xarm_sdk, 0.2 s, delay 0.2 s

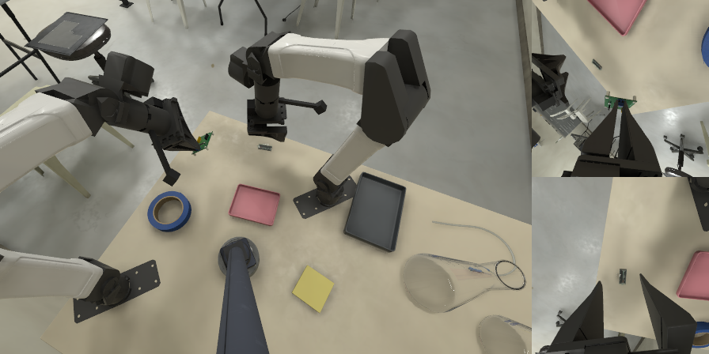R 266 -245 100, 5 -2 -100, -92 39 -5, 60. L 269 -1 155, 21 -54 -82, 28 83 -48, 9. Camera -102 -26 626, 42 -19 -89, -41 -91 0
right.set_servo_cartesian([266.0, -244.6, 100.0, -176.9, 0.1, -112.7])
right.set_gripper_position(680)
left.set_servo_cartesian([268.5, -1.3, 154.7, -149.7, 18.6, 172.2])
left.set_gripper_position(101)

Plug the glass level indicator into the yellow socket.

right.set_servo_cartesian([271.4, -226.7, 83.9, -176.5, -1.7, -89.4])
right.set_gripper_position(684)
left.set_gripper_position(46)
